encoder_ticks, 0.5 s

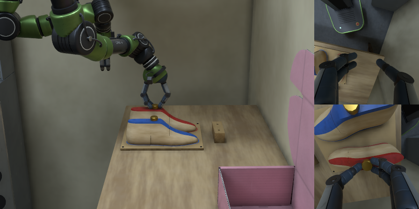R joints -38 11 70 -39 -71 -100, 486 16 110, -1 0 -100, -85 53 1, 18, tips 0 -18 146, 12 17 147, -12 16 146. L joints -11 -17 120 -40 -96 -102, 362 236 225, -1 -1 -100, 28 96 -1, 44, tips 0 31 146, 12 -30 146, -12 -30 147. Torso joints 841. Base. Camera -95 -1433 669, 35 87 -34, 92 -38 -2
1612,2174,2850,1599,1238,906,18,0,-18,146,12,17,147,-12,16,146,1923,1850,3409,1598,954,887,44,0,31,146,12,-30,146,-12,-30,147,841,0,0,2048

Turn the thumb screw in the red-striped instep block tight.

1615,2284,2694,1642,964,1325,2,0,0,138,12,4,142,-12,5,142,1923,1850,3409,1598,954,887,45,0,32,145,12,-30,146,-12,-30,147,841,0,0,2048
